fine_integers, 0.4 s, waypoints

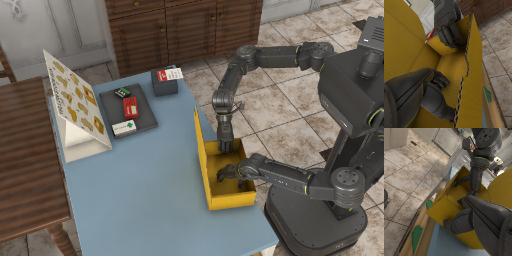R 513 -123 854, -1 -3 -100, 27 96 -4, 4, tips 13 41 101, 17 58 104, 3 59 104, -11 60 101, -23 62 92. L 567 27 837, -2 4 -100, -50 86 4, 60, tips 12 -3 104, 18 -75 105, 3 -76 105, -10 -76 102, -23 -77 91. Base. Camera 1000 731 2046, -24 -62 -74, -93 37 -1
51343,-12289,85449,-4349,-31059,547,431,1339,4143,10132,1749,5808,10438,339,5861,10435,-1065,5971,10144,-2284,6231,9170,56668,2736,83676,8184,-30247,-696,5988,1238,-316,10448,1776,-7545,10524,300,-7583,10542,-1019,-7629,10187,-2287,-7711,9095,0,0,0

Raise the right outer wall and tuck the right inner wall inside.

51583,-11895,84540,-4447,-30567,3675,0,1632,6406,8864,1749,4908,10238,343,5066,10157,-1061,5691,10147,-2252,5974,9166,56553,2897,82922,8117,-30124,-1009,6054,1251,-379,10435,1741,-7588,10535,351,-7731,10723,-1018,-7644,10187,-2364,-7744,9036,1,4,2
